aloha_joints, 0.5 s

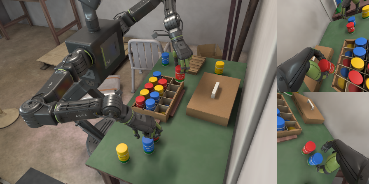R joints 98 82 -92 106 97 -58 -7, 462 -362 107, 0 0 -100, 86 50 0, 55, tips 15 12 124, 24 82 126, 6 82 125, -10 40 66, -22 39 60. L joints 126 30 -116 107 97 -45 37, 476 22 177, 1 0 -100, -75 66 0, 40, tips 15 -18 124, 24 -73 125, 6 -73 125, -10 -43 56, -22 -41 51. Torso joints 309. Base. Camera 750 -857 821, -39 65 -65, 89 44 -10
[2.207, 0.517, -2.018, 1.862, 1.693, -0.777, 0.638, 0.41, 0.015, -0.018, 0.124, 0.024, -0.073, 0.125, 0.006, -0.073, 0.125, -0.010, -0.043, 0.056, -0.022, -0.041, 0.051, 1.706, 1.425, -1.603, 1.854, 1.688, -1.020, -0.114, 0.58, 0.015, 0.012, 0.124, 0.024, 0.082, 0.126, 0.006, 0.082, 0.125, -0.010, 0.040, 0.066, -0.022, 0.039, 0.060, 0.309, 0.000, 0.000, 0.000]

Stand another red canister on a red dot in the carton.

[2.211, 0.368, -1.988, 1.892, 1.632, -0.747, 0.801, 0.26, 0.015, -0.036, 0.120, 0.023, -0.064, 0.124, 0.006, -0.064, 0.123, -0.010, -0.042, 0.057, -0.021, -0.041, 0.051, 1.704, 1.425, -1.605, 1.857, 1.683, -1.017, -0.112, 0.58, 0.015, 0.012, 0.124, 0.024, 0.082, 0.126, 0.006, 0.082, 0.125, -0.010, 0.040, 0.066, -0.021, 0.039, 0.060, 0.310, 0.000, 0.000, 0.000]
